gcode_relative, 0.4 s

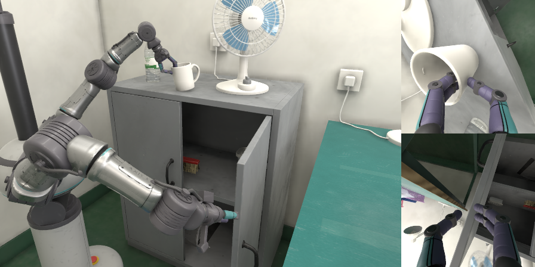R 431 -379 289, 77 36 -53, -60 69 -40, 16, tips 0 -14 96, 8 13 97, -8 13 97. L 437 232 493, 51 7 -86, -85 -12 -51, 1, tips 0 3 92, 8 -9 96, -8 -9 96. Camera 231 -818 677, 27 88 -38, 96 -29 0

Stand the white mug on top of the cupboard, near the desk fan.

T1 G91 G1 X0.0 Y0.0 Z0.0 A0.0 B0.0 C0.0 S16.4
T2 G91 G1 X4.0 Y0.7 Z0.7 A0.2 B-2.1 C0.0 S3.2
T2 M100 (thumb) 0.0 1.9 -0.2
T2 M100 (index) 0.0 -2.2 -0.2
T2 M100 (middle) 0.0 -2.0 -0.2
